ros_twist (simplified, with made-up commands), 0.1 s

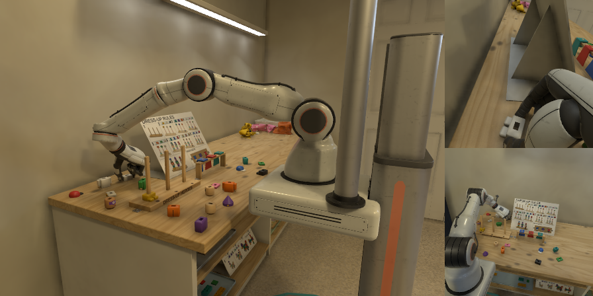R 848 1 21, 42 -13 -90, -29 -96 0, 20, tips 22 37 176, 21 95 178, 9 61 100, -14 57 89, -30 57 81. Base. Camera -113 870 415, 47 -86 -21, -88 -48 0

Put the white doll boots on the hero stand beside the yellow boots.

twist: {linear: {x: 0.002, y: 0.001, z: 0.089}, angular: {x: 0.01, y: 0.00, z: 0.08}}
gripper: {position: 0.005}
thumb: {thumb_x: 0.000, thumb_y: -0.018, thumb_z: 0.000}
index: {index_x: -0.002, index_y: 0.010, index_z: 0.000}
middle: {middle_x: 0.000, middle_y: 0.000, middle_z: 0.000}
ring: {ring_x: 0.000, ring_y: 0.010, ring_z: -0.009}
little: {little_x: -0.009, little_y: 0.007, little_z: -0.016}
cmd_vel: {linear: {x: 0.000, y: 0.000}, angular: {z: 0.00}}
